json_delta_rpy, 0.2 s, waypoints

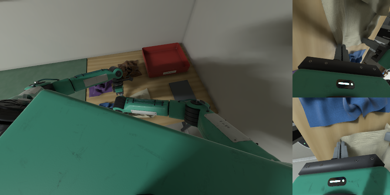R 316 228 13, 1 0 -100, 87 49 1, 2. L 421 304 28, -44 -25 -86, -75 -43 50, 2. Base. Head 18 62. Camera 116 23 779, 44 14 -88, 31 -95 0

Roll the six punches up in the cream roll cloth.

{"right": {"position": {"x": 0.9, "y": -0.7, "z": 3.1}, "rotation": {"roll": 0.4, "pitch": 0.2, "yaw": 0.0}, "grip": 0.03}, "left": {"position": {"x": 1.8, "y": -0.4, "z": 4.9}, "grip": 0.04}, "head": {"pan": -0.1, "tilt": 0.0}}
